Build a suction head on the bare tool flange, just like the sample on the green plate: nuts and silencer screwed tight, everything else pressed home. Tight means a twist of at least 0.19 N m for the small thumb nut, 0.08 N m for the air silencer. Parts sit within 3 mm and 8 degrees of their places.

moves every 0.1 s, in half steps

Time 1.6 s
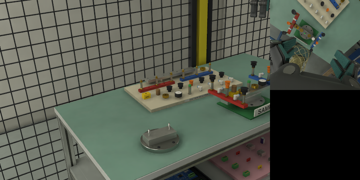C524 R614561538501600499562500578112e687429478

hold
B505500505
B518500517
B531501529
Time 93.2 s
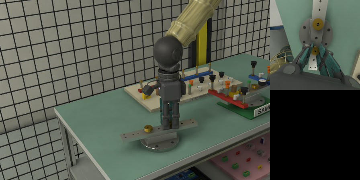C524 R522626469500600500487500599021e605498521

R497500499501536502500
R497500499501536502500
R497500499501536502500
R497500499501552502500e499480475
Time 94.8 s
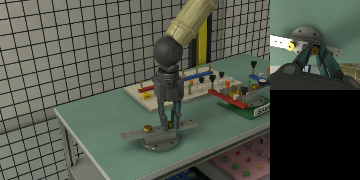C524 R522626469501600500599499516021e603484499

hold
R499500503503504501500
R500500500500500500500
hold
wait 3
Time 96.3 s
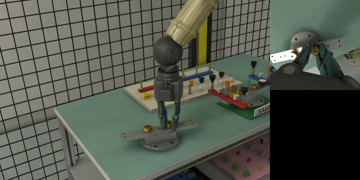C524 R522626469501600500596499473021e603482491

hold
R500500500500502500515
R500500500500502500510
hold
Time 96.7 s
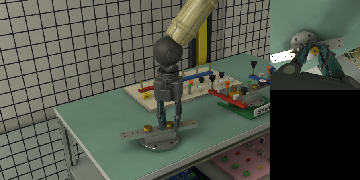C524 R522626469501600500596499472033e603481491

hold
R500498500
R500486500
R500474504500496500496
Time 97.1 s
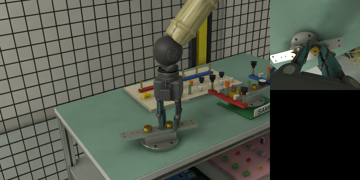C524 R522625469501600500596499471032e603481490

R498462529500476500500
R498458555500454500500e525492570
R496464577500436500500e528506594
R494474588500424500500e530520604
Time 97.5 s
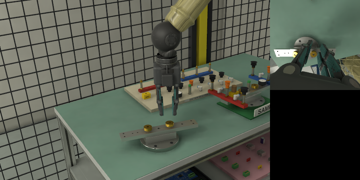C524 R522617479500600500600500502028e608479503

R492480591500420500500e530528604
R494486590502418499500e528534599
R495490592502418499500e527538592
R495494592500420500500e530542587
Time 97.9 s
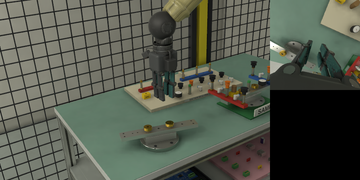C524 R520614499500600500580500560027e615486525

R493494593500420500500e529544581
R495498592502418499500e527548575
R492500591502418499500e526548567
R492504591500420500500e526548561
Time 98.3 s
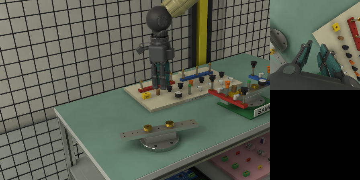C524 R519613520501600500531500595027e621496542

R493506593500420500500e524550557
R494510590502418499500e522552551
R495518586503422501500e517552543
R496524577501432502500e514548535
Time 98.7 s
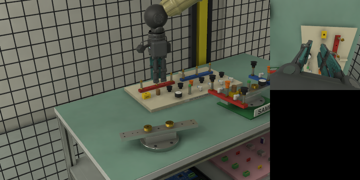C524 R517615537501600500479500598028e626508554

R496524551500452500500e507540523
R498524527502474499500
R498514507
R498502501501498502500
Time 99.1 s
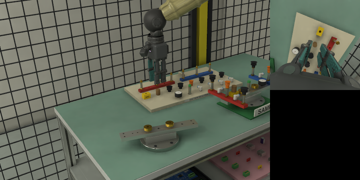C524 R517620547501600500450500587028e627514557

hold
hold
R501514497
R501528497
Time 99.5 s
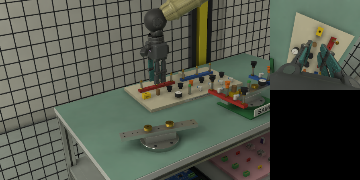C524 R517621547500600500450500587028e627515557

R502548499
R500558500
R502552499499500498500
R500532500e494524502
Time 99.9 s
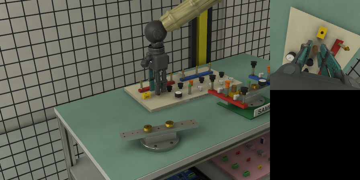C524 R517632547501600500450501587028e624520557

R500514500
R502504499
hold
R499498498501500502472
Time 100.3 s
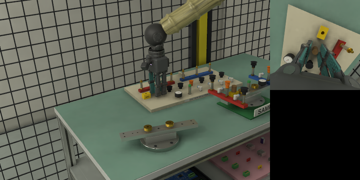C524 R517634547501600500450501587027e624522557

hold
R500500500500500500500
hold
hold
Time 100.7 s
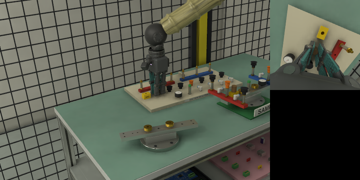C524 R517634547500600500450500587013e624522557

hold
R502486499
R499470498500494500500
R494460496500470500500
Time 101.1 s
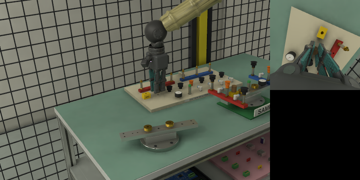C524 R517630547500600500446500584013e625520557

R489462494500442500500e503498503
R484472493502424499500e500512504
R484484493502418499500e494518502
R486492491499416498500e494520500
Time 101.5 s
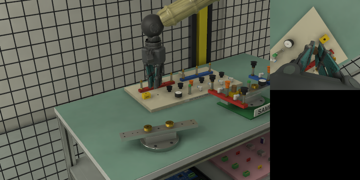C524 R514625546501600500409500541013e625521558

R483492489500414500500e494520500
R484494491500414500500e493518498
R486496491500416500500e493518498
R484498491500416500500e493522498
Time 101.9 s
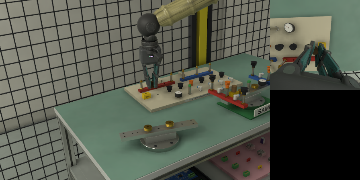C524 R510623544501600500402501478013e623525557

R484500491500414500500e492520497
R484502491500414500500e492522497
R484502493501416502500e492516497
R484504493501420502500e490518495
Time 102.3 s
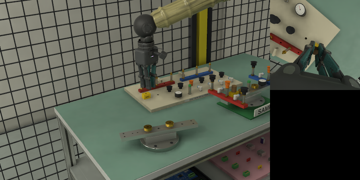C524 R507624542500600500429500429013e621530557

R486506492502426499500e492522495
R491510493502446499500e492516495
R494510496500466500500e494508496
Re497506499
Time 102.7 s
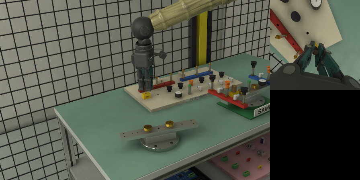C524 R505626541500600500466500406013e619533555

R499502498500496500500
hold
hold
R500504500
R498510501498500501500
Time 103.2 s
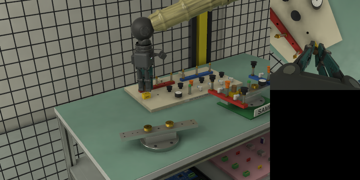C524 R505626541500600500466501406013e619534555

R498512501
R500510500
hold
hold
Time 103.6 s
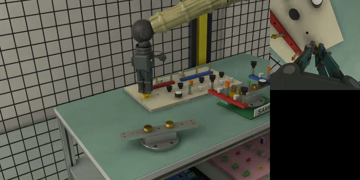C524 R505628541500600500466500406013e619535555

R500500500500514500500
R502500499500536500500
R502502499500566500500e499492498
R500502500500590500500
